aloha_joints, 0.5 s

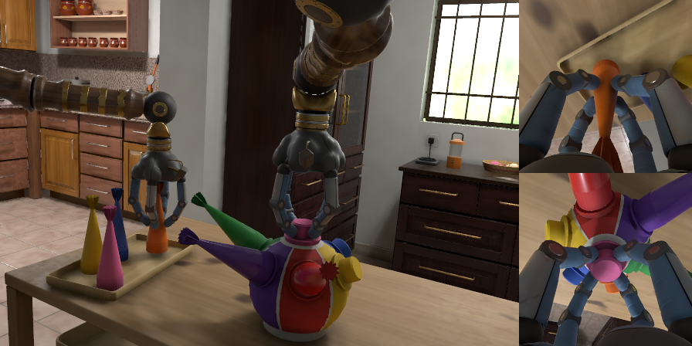R joints 13 65 -93 75 66 -81 -35, 702 56 205, 0 0 -100, -15 99 0, 37, tips 0 -28 179, 29 0 178, 0 29 178, -28 1 178. L joints -92 -46 78 96 44 -85 74, 543 484 102, 0 0 -100, -51 -86 0, 30, tips 0 25 178, 24 0 179, -1 -25 178, -25 0 179. Torso joints 591. Camera 228 -653 466, 46 87 -19, 89 -46 6
[-1.604, -0.799, 1.364, 1.672, 0.775, -1.488, 1.287, 0.16, 0.000, 0.025, 0.178, 0.024, 0.000, 0.179, -0.001, -0.025, 0.178, -0.025, 0.000, 0.179, 0.232, 1.130, -1.626, 1.303, 1.148, -1.406, -0.605, 0.19, 0.000, -0.028, 0.179, 0.029, 0.000, 0.178, 0.000, 0.029, 0.178, -0.028, 0.001, 0.178, 0.591]

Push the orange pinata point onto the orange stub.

[-1.535, -0.773, 1.402, 1.824, 0.860, -1.518, 1.298, 0.08, 0.000, 0.013, 0.172, 0.003, 0.000, 0.168, 0.000, -0.007, 0.168, -0.005, 0.000, 0.168, 0.244, 1.163, -1.645, 1.343, 1.181, -1.409, -0.951, 0.11, 0.000, 0.002, 0.161, -0.011, 0.000, 0.152, 0.000, -0.010, 0.152, 0.013, 0.000, 0.152, 0.592]
